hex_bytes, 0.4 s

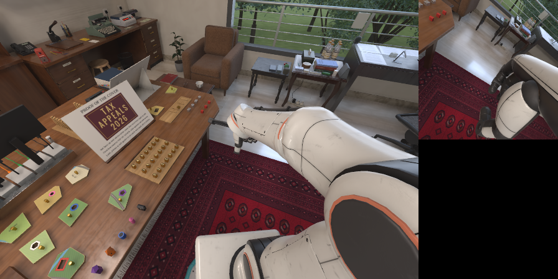R 143 591 510, 0 100 0, 43 0 90, 19, tips 24 38 155, 24 95 156, 9 62 106, -14 57 94, -31 55 85. Base. Camera 808, 0 74 68, 100 0 0

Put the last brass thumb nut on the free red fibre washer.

7E67F57F87FD807800DBF800800800800800800800800800800800800800800800D9E641910
